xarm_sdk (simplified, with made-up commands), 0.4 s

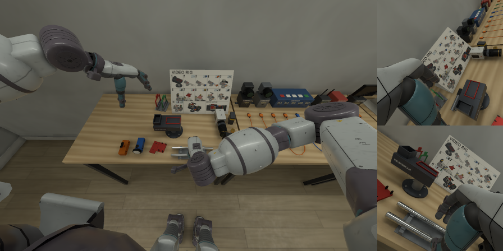R 387 28 83, 18 2 -98, 97 14 18, 43, tips 21 26 153, 34 89 154, 9 90 154. L 498 303 347, 2 0 -100, -87 50 -2, 119, tips 21 14 152, 30 -130 154, 6 -130 154. Base. Head 8 54. Camera 101 10 718, 58 8 -81, 14 -99 0
right.set_servo_cartesian([386.8, 27.7, 82.7, 169.8, 0.1, 98.0])
right.set_gripper_position(308)
right.move_thumb(21.3, 26.2, 152.9)
right.move_index(33.6, 89.2, 154.4)
right.move_middle(8.7, 90.1, 154.3)
left.set_servo_cartesian([498.3, 302.9, 347.5, -179.0, 0.3, -119.7])
left.set_gripper_position(850)
left.move_thumb(21.5, 13.7, 151.9)
left.move_index(29.9, -129.7, 153.6)
left.move_middle(5.8, -130.2, 154.5)
base.move(0.0, 0.0, 0.0)
head.move(8.2, 54.1)

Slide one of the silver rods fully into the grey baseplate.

right.set_servo_cartesian([387.2, 27.6, 37.7, 169.8, 0.1, 97.9])
right.set_gripper_position(224)
right.move_thumb(21.3, 31.1, 152.9)
right.move_index(33.6, 82.9, 154.4)
right.move_middle(8.7, 82.8, 154.3)
left.set_servo_cartesian([498.5, 303.1, 347.6, -179.0, 0.3, -119.7])
base.move(-0.1, -0.2, 0.0)
